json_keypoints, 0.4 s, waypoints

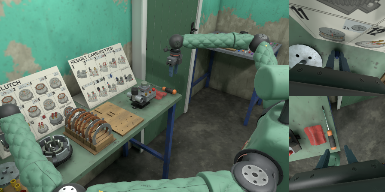R 732 -367 972, 0 0 -100, -2 -100 0, 46. L 940 551 856, 0 0 -100, -3 -100 0, 14. Base. Camera 49 835 1626, 52 -68 -52, -79 -61 2
{"right": {"points": [732.2, -366.9, 1092.4, 732.8, -334.3, 972.4, 731.8, -400.1, 972.5]}, "left": {"points": [940.7, 551.5, 976.2, 939.7, 534.2, 856.2, 940.8, 568.7, 856.2]}, "base": [0.0, 0.0, 0.000]}

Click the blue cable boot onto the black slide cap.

{"right": {"points": [732.1, -367.1, 1092.6, 732.7, -334.3, 972.5, 731.7, -400.1, 972.6]}, "left": {"points": [947.9, 546.0, 1056.7, 947.2, 536.0, 936.7, 947.8, 555.9, 936.7]}}
